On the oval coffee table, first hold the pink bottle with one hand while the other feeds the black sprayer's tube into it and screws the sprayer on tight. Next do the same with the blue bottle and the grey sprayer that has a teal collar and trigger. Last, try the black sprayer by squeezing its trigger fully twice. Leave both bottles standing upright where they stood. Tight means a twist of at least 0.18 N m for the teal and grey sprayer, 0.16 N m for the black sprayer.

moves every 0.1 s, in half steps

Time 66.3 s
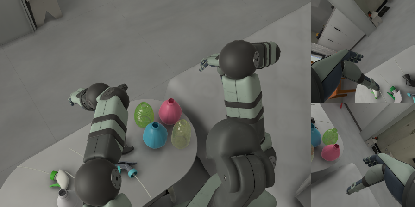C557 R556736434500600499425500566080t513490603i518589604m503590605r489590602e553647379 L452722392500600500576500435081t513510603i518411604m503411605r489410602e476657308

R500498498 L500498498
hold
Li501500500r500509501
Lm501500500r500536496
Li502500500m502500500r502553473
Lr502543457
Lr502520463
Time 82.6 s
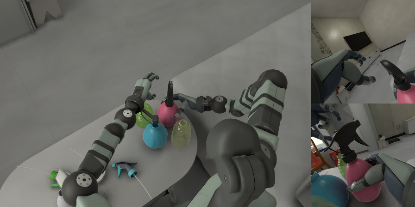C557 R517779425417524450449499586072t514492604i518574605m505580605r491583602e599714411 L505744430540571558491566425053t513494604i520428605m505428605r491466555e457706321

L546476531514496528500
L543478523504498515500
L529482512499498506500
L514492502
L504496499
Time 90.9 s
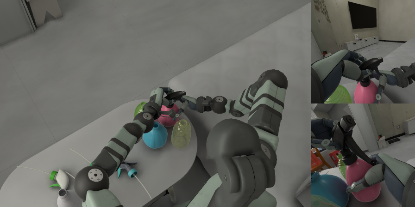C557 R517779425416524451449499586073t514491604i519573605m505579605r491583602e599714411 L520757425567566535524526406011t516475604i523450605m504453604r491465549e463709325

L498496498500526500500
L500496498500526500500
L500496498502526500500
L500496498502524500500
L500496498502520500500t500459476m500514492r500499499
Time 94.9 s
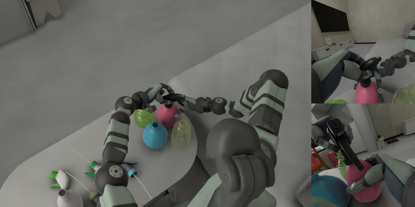C557 R516778424415524453451499587078t514488603i518576605m504581605r491584602e600714410 L520757425576565502480527406015t515478605i517448605m505451604r491463547e475717331

Ri500501500r500501500 Lt499500500i499500500m500499500
Rt499497498i500503500m500503500r500504500 L501498496500498500500t499503499i499497500m500496500
Rt498492495i500510500m500510500r500508499 L499498496500496500500t498506499i500491500m500490500r500501503
R504496501500498500500t499488494i500515498m500514497r499511497 L495492495t498508499i501487500m500487500r500502505e489502494
R510494503500496500500t498489494i500517494m499514495r499511495 L488486496502498500500t498508500i502486501m500487501r500502505
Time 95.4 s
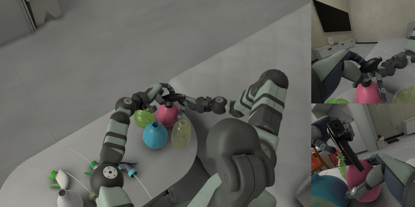C557 R517778425416524452450499587080t513479598i518590604m504593604r490594600e600714410 L519756425576565504482527405033t513484604i517437605m505440605r491465550e472716330

R519490509t500493495i500511494 L477478495t499508501i502488501m500488501r500501505
R530486515t500498498i500507496 L468470495t499509500i502489500m500489500r500501504
R541482520i500504497m500501499 L470472496t500508500i501492500m500491500
R549482525t500502501i500503497 L481480495
R541484520t500502501i500503497 L490490497i501499500r500500501
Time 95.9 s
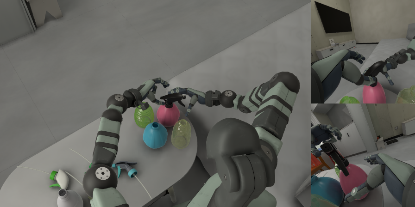C557 R527775431416524451449499586080t512476595i518595602m503599600r490599597e607712407 L513750424576565505483527405058t513495604i519424606m505426605r491466555e468713328

R528488514t500503502i500503497 Li501502500
R513492506t503502502i500503497 L501498496
Rt502502502i500503497 Li500501500
Rt500502501i500503497
L500498498
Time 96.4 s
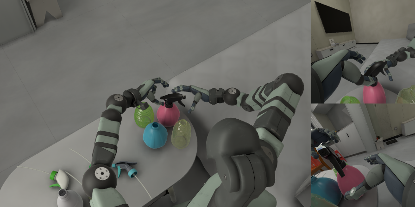C557 R529774432416524451449499586080t514480598i518595602m503599600r490599597e610712405 L512750424576565505483527405058t513496604i520425606m505426605r491466555e468713328

Ri500503497
Rt499500500i500503497
Ri500503497
Ri500503497
R501496496i500503497 L501498496
Ri500503497
Ri500503497 L501498496
Ri501503497
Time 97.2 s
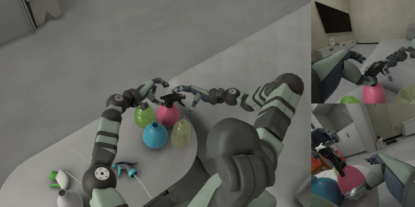C557 R529774432416524451449499586080t512480598i518595602m503599600r490599597e610712405 L513750424576565505483527405058t513496604i520425606m505426605r491466555e467713328

Ri501503497
Ri501503498
Rt500502502i501500500m500499501r500493502
Rt501505503i501497501m501496502r500465502
Rt501508504i502495502m502493504r501443483
Rt500507504m502492504r502447463
Rr501471462
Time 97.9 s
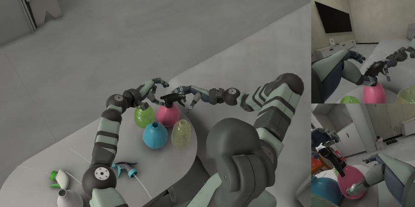C557 R529774432416524451449499586080t513488602i520587605m505591605r491537573e610712405 L513750424576565505483527405058t513496604i520425606m505426605r491466555e467713328

hold
hold
Rr500500495
Rr500500496 Lt500501500i500498499
Lt500509500i500489497m500493499r500500505
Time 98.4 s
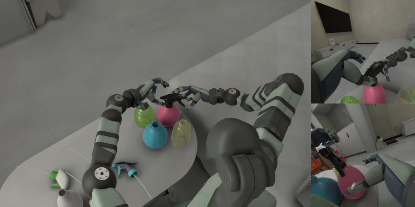C557 R529774432416524451449499586080t513489603i520586605m505589605r491534556e610712405 L513750424576565505483527405060t513497604i520424605m505425605r491466556e467713328

Lt500521496i499476492m499482496r499492525
Lt499529489i498472488m499473491r498460540
Lt499525486i498476487m498474489r498436530
Lr500437508
Lt501506494m499490493
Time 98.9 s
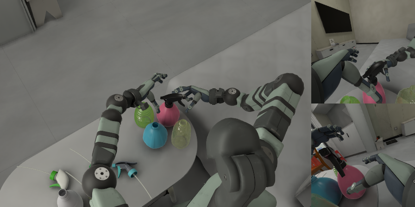C557 R529774432416524451449499586080t513489603i520586605m505589605r491534556e610712405 L513750424576565505483527405081t512530591i518391590m503393594r490402595e467713328

Lt501502497r500484493
Lr500491495
hold
hold
hold
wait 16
